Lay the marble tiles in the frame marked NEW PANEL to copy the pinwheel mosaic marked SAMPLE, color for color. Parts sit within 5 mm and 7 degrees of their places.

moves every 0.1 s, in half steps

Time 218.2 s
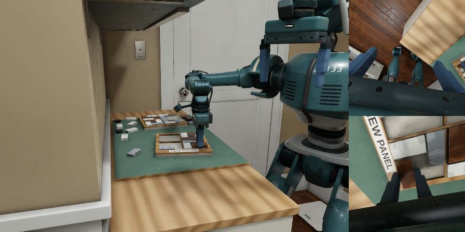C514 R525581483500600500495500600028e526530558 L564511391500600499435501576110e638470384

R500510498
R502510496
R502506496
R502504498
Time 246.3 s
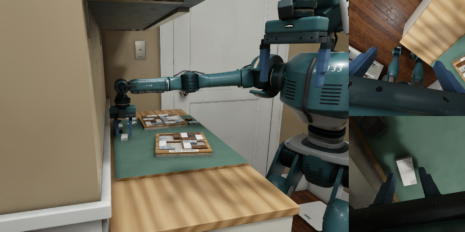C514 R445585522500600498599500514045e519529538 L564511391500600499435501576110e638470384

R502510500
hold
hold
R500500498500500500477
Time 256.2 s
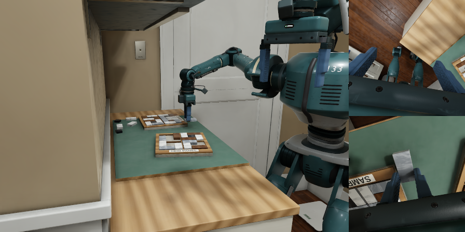C514 R516577555500600500522500402028e576504596 L564511391500600499435501576110e638470384

R454500365500512500500e381544468
R454500363498512500500e381552456
R454502363498512500500e382560440
R454502363500510500500
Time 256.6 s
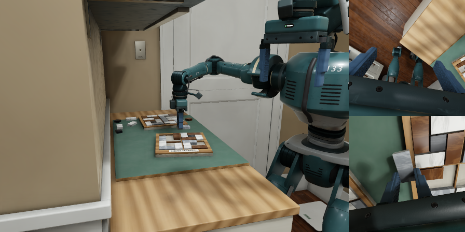C514 R506577525500600500513500401028e550515586 L564511391500600499435501576110e638470384

R459502369500510500500
R461502378500510502500
R469504408500508502500
R482504441
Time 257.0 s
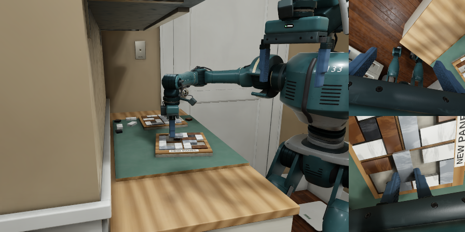C514 R498577499500600500506500400028e531527566 L564511391500600499435501576110e638470384

R492506472498502500500
hold
R500504500
hold
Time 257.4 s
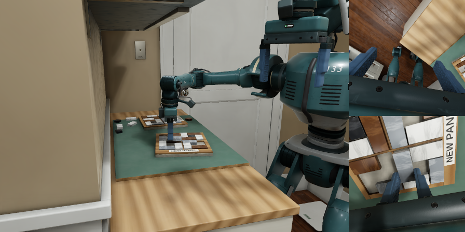C514 R497578496500600499505499400028e529528563 L564511391500600499435501576110e638470384

R500500500
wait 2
R500502500
R500504502500500502500
R498508502
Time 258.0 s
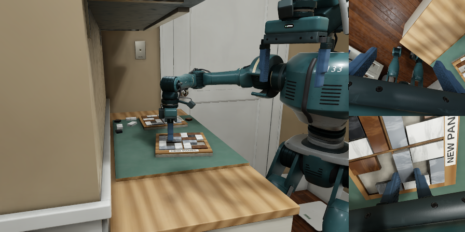C514 R497579496499600500505500400028e529528564 L564511391500600499435501576110e638470384

R498508500
R498510498
R498510498
R500510500
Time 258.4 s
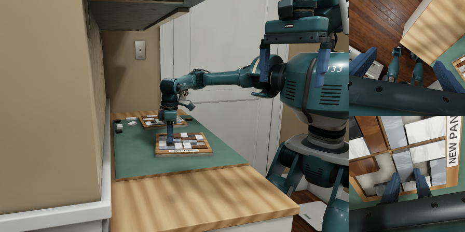C514 R497581496499600500505500400028e529529563 L564511391500600499435501576110e638470384

R502508502
R502508502
R502506502
hold
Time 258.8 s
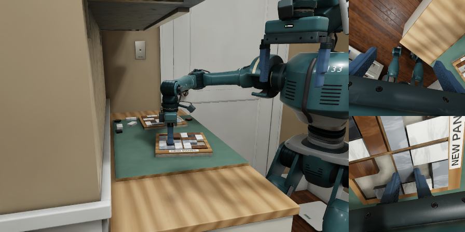C514 R497583496499600500505500400028e529529564 L564511391500600499435501576110e638470384

R500502500
hold
hold
R500500500500500500517
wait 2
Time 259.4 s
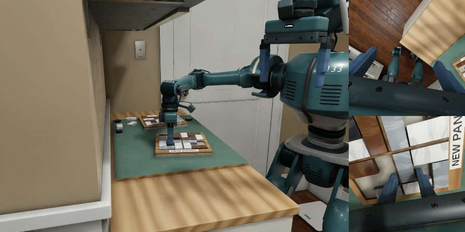C514 R497583496500600500505500400040e529529564 L564511391500600499435501576110e638470384

hold
R500498500
R500492500
R500486500
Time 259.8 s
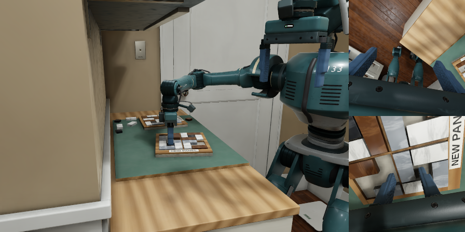C514 R497582496499600500505500400045e529529564 L564511391500600499435501576110e638470384

R500478504
R503472514500496500500
R509474539500490500500
R517480569500486500500
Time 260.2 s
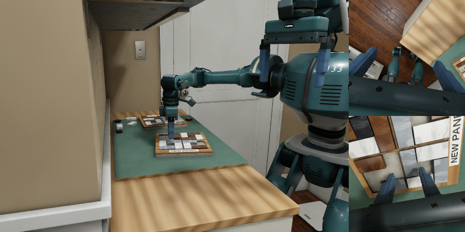C514 R498577500499600500509500400045e531526567 L564511391500600499435501576110e638470384

R523490599500480500500
R528496616500476498500
R531500624500474498500
R531500624500472498500e599450567
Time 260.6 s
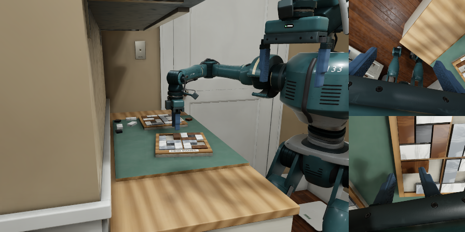C514 R504576524500600499526500403045e548515584 L564511391500600499435501576110e638470384

R531500626500472500500e600454553
R531500626500472500500
R531498626500474498500
R531498624500474498500
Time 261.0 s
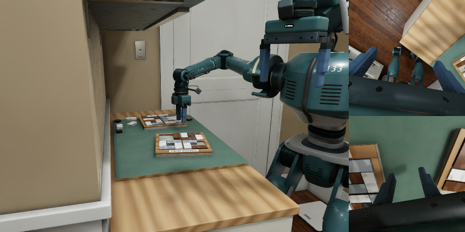C514 R510576552500600499545499411045e570506595 L564511391500600499435501576110e638470384

R529500626502472500500e583482516
R529502626502472500500e577492513
R531504624500472500500e565496507
R530510618500474500500e552500504
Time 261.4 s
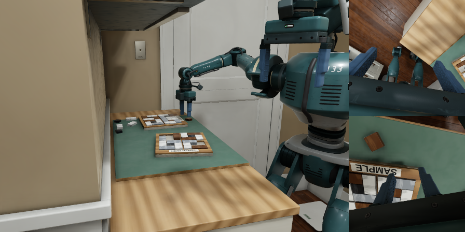C514 R517576579500600499562499422045e587503598 L564511391500600499435501576110e638470384

R523516597502478500500e534506504
R517518571502484500500
R509516541500490500500
R505512518
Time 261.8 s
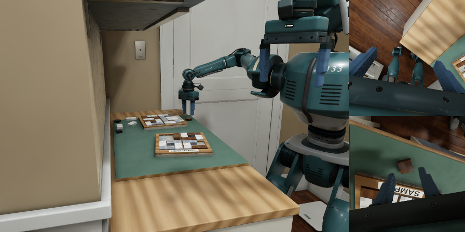C514 R520580596500600498571499430045e592504598 L564511391500600499435501576110e638470384

hold
hold
hold
hold
R500508498500498500500
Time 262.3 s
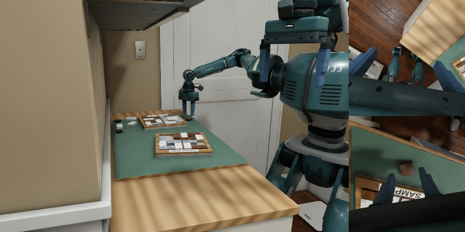C514 R521581596500600499572499430045e592504598 L564511391500600499435501576110e638470384

R500516498
R502522500502498500500
R502524500
R500520500
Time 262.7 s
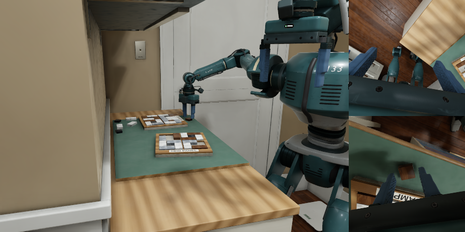C514 R521585596500600500572500431045e591505598 L564511391500600499435501576110e638470384

R498510500
R500504500
hold
hold
hold
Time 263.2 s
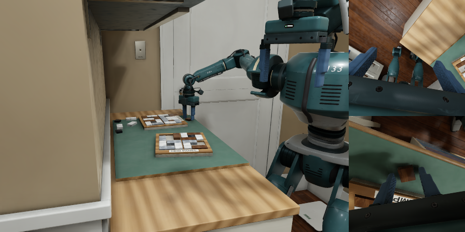C514 R521586596500600500572500431045e591505598 L564511391500600499435501576110e638470384

R500500500498500500477
hold
R500500500500500500500
hold
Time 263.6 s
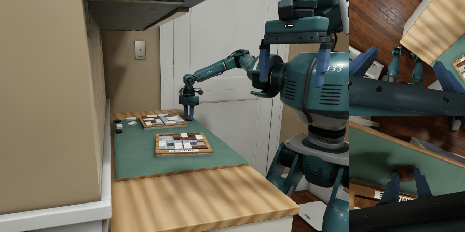C514 R521586596500600499572499431028e591505599 L564511391500600499435501576110e638470384

hold
hold
R500494500500500500493
R500486500500500500504
R500476500
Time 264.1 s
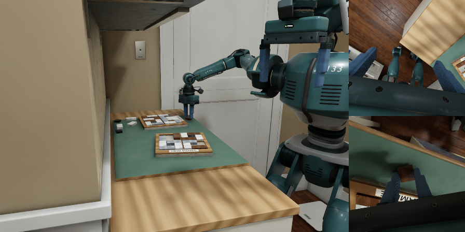C514 R521584596500600499572500431028e591505598 L564511391500600499435501576110e638470384

R500466498e510496499
R497464484500504500500
R491470461500508500500
R483480431500514500500
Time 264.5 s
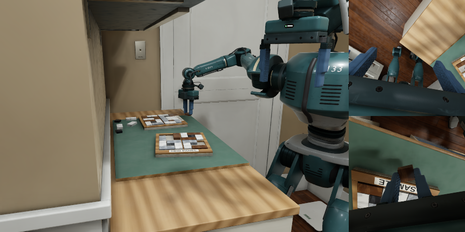C514 R520577590499600499569500428028e592503598 L564511391500600499435501576110e638470384

R477492399500520500500
R471500380500524500500e446502496
R471500370500526500500e433514495
R471500368500528500500
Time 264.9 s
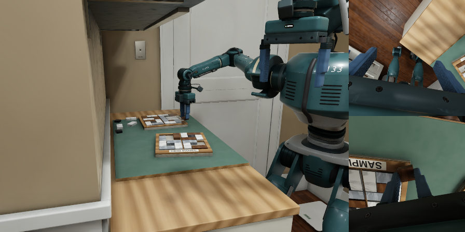C514 R514577563500600500555500417028e581503597 L564511391500600499435501576110e638471384

R471502370500528500500
R471502368498526500500
R469500368498526500500
R471500368498528500500
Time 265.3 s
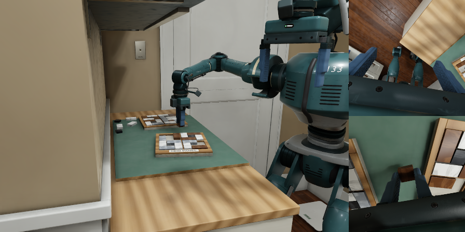C514 R507577534500600500538500407028e560509591 L564511391500600499435501576110e638470384

R469502368500528500500
R471502370500528500500
R471500368500528500500
R471500374500526502500
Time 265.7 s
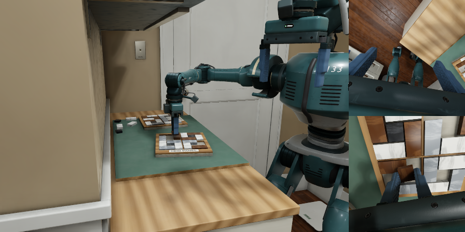C514 R501577505500600500517500402028e537523575 L564511391500600499435501576110e638470384

R474504386500522502500e431540409
R480504411498518500500
R488504443498512500500
R496506474
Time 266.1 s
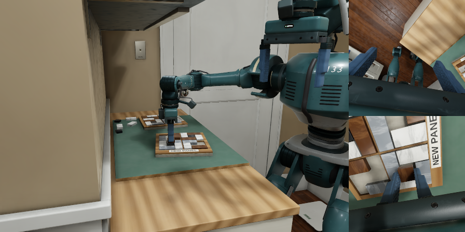C514 R498578488500600500506500400028e526530558 L564511391500600499435501576110e638471384

R497504492500502502500
R500504498
hold
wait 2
R498502502
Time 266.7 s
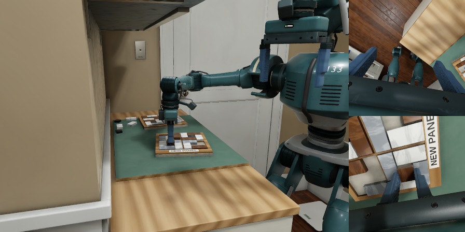C514 R498578488500600500505500400028e526530557 L564511391500600499435501576110e638471384

R496504502
R496508502
R500510500
R500510500
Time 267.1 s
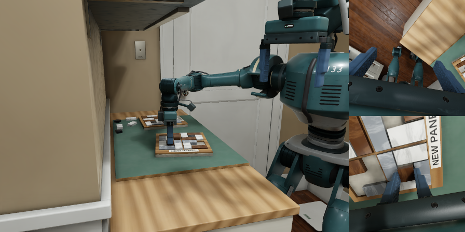C514 R497580488500600500505500400028e526531557 L564511391500600499435501576110e638471384

R500510500
R500508500
hold
hold
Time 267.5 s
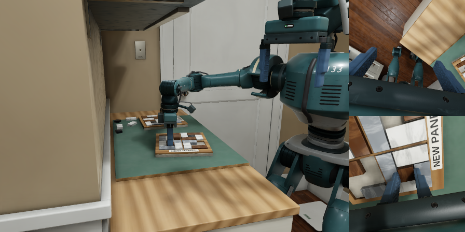C514 R497581488500600500505500400028e526531557 L564511391500600499435501576110e638471384

hold
R500500500500500498518
hold
hold
hold
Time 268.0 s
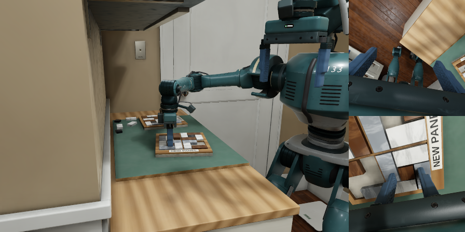C514 R497582488500600500505500400046e526531557 L564511391500600499435501576110e638471384

hold
hold
R500496500
R500486500
R500468500
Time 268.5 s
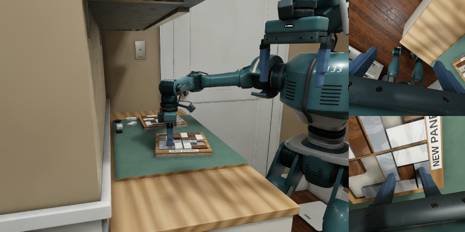C514 R497580488501600500505500400046e526531557 L564511391500600499435501576110e638471384

R500448500
R500446500
R500462500
R500480500
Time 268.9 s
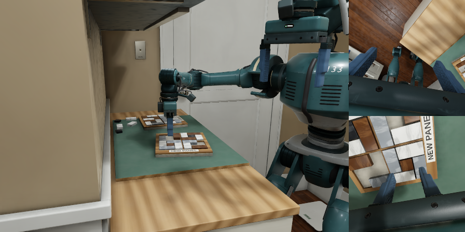C514 R497570488500600500505500400046e525529557 L564511391500600499435501576110e638471384

hold
R500498500
hold
hold
B499499501
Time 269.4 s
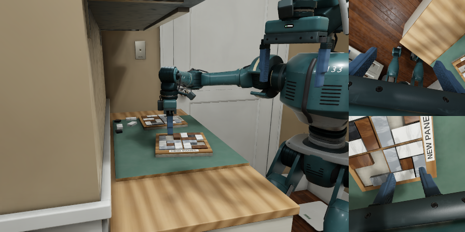C514 R497569488500600500505500400046e525528556 L564511391500600499435501576110e638471384

B497496504
R500500500 B493492509
B490487514
B486483518
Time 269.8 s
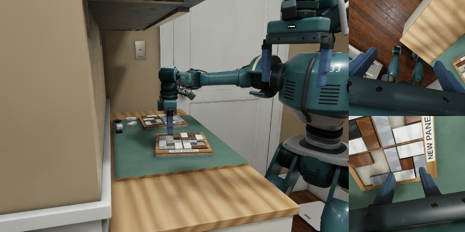C514 R497569489501600500508500400046e523528558 L566511393500600499433501574110e641471388

B483479522
B480476526
B478472530
B476469533
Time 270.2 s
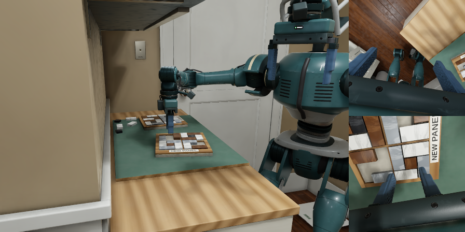C514 R497569491501600500516500401046e518528562 L573511401500600499428500569110e648471402

B474467535
B473465537
R500500500 B471463539
B470462540
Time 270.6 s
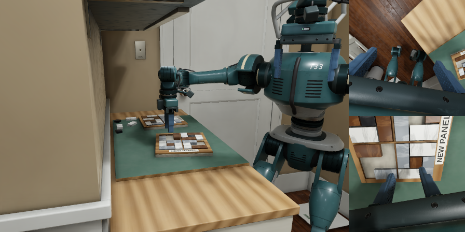C514 R496569494501600500527500404046e509528567 L582511414500600499420500560110e657471423

B470462541
B470461541
B471462540
B472463539
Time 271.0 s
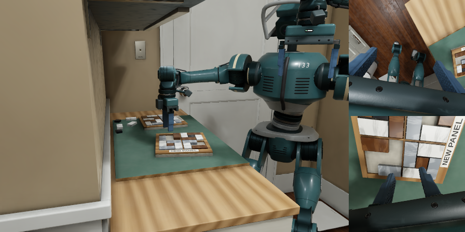C514 R495569498501600500539500408046e498528571 L590511429500600499413501550110e663471446

B472465538
B473467536
B476469533
B478472530
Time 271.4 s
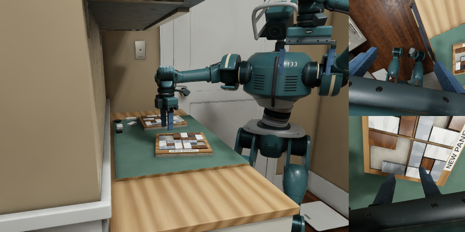C514 R494569500501600500549500413046e489528573 L596511442500600499408500540110e666471468

B481476526
B483479522
B486483518
B489487514
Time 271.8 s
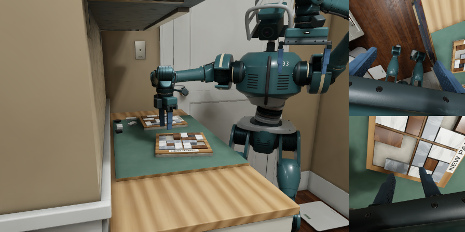C514 R492569502501600500555500416046e482528575 L599511451500600499406501533110e667471482

B493491509
B497496505
hold
hold
